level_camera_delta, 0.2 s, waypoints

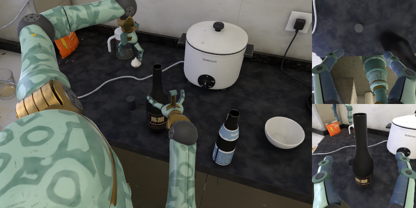R 23 526 563, -20 17 96, 98 -3 21, 83, tips 0 -50 96, 0 49 97. L -87 519 742, 2 100 2, 90 -1 -43, 55, tips 0 33 96, 0 -33 97. Camera 763, -1 71 71, 100 1 0

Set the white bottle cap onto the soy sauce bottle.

R548499454500506501486t500504500i500497500 L558500477507507492523t500512500i500488500
